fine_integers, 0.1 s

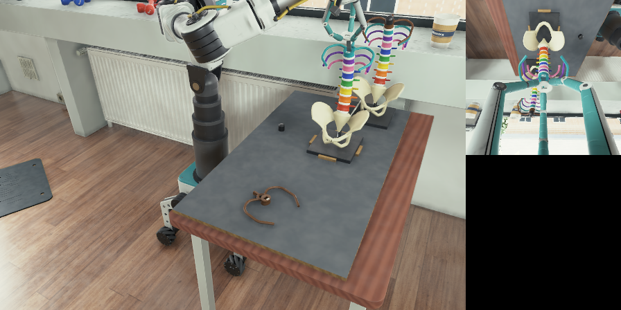R 573 -93 1143, 1 54 -84, -87 42 26, 26, tips 0 -17 200, 18 10 199, -18 10 200. Base. Camera 824 -1169 1451, -43 71 -55, 87 50 -4
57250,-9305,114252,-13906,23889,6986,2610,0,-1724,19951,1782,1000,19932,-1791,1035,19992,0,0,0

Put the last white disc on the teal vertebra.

57276,-9292,114123,-13938,23958,6910,1152,0,-1524,19810,1334,928,19832,-1315,742,19805,-9,4,1
